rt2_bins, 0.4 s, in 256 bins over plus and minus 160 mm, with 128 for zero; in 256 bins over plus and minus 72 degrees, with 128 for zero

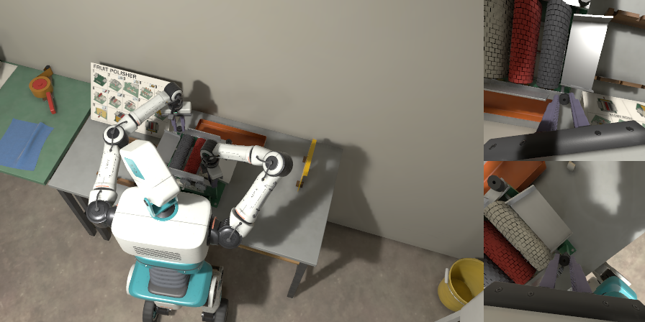R 339 -115 152, 0 0 -100, -84 -54 0, 25. L 594 90 153, 0 0 -100, -19 98 0, 25. Base. Camera -559 -346 1832, 52 6 -85, 15 -99 2

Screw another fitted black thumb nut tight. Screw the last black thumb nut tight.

0 128 128 128 128 128 120 255 127 128 127 128 129 121 255 128 128 128
